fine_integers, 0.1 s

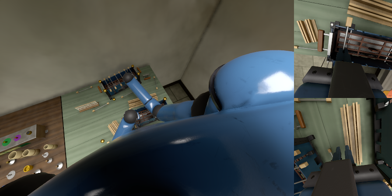R 513 -143 124, -2 -26 -97, -100 7 0, 16. L 291 -8 147, 18 -1 -98, -5 -100 0, 4. Base. Camera 86 -26 890, 39 -18 -90, -42 -91 0
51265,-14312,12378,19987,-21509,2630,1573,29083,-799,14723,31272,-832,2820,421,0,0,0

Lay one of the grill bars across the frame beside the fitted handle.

51236,-14314,12386,19989,-21512,2634,1573,29055,-888,14096,31263,-839,2834,0,-7,14,1
